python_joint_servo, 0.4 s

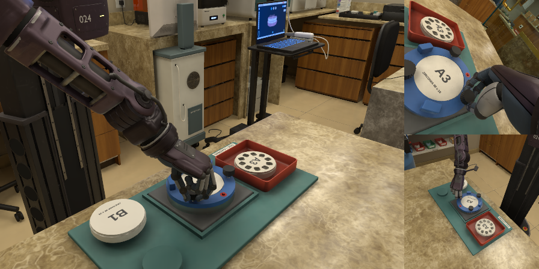R joints 97 54 -141 100 31 -17 73, 500 -244 65, 0 -1 -100, 92 39 0, 9, tips 4 29 102, 24 52 104, 5 50 103, -8 34 53, -17 33 47. Torso joints 780. Base. Camera 700 -678 427, -34 82 -45, 92 39 0
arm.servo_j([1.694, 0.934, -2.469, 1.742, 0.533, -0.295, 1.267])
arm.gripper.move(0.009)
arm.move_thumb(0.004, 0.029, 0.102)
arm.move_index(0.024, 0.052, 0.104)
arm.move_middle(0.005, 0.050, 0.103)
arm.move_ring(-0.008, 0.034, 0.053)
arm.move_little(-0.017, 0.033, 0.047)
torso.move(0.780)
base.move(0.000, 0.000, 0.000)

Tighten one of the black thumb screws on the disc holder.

arm.servo_j([1.425, 0.917, -2.060, 1.864, 0.531, -1.070, 1.819])
arm.gripper.move(0.000)
arm.move_thumb(0.020, 0.042, 0.098)
arm.move_index(0.018, 0.045, 0.102)
arm.move_middle(0.005, 0.045, 0.102)
arm.move_ring(-0.008, 0.034, 0.050)
arm.move_little(-0.017, 0.033, 0.044)
